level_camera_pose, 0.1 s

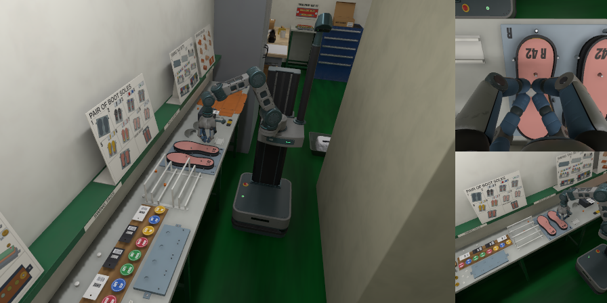R -75 909 1454, 0 100 0, -83 0 -56, 11, tips 0 -15 157, 15 0 156, 0 15 157, -16 0 157. Base. Camera 1855, 3 56 83, 100 -5 0
R481727614500600500417500444011t500500500i500500500m500500500r500500500 B500500500

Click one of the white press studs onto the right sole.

R481729611500600500417500444000t500505498i493500497m500491495r507500497
